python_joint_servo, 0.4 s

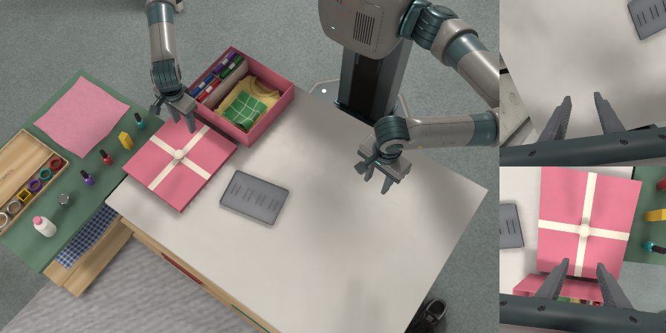R joints 106 39 -102 85 -77 89 -133, 676 -268 138, -1 0 -100, -4 -100 0, 56. L joints 119 55 -103 105 108 -96 41, 558 338 212, 0 0 -100, -15 -99 0, 46. Torso joints 591. Base. Camera 1190 505 1527, -32 -33 -89, -59 80 -8
right.servo_j([1.849, 0.678, -1.780, 1.486, -1.351, 1.560, -2.320])
right.gripper.move(0.056)
left.servo_j([2.068, 0.957, -1.801, 1.841, 1.885, -1.672, 0.717])
left.gripper.move(0.046)
torso.move(0.591)
base.move(0.000, 0.000, 0.000)

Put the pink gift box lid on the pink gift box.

right.servo_j([1.792, 0.601, -1.807, 1.322, -1.370, 1.510, -2.411])
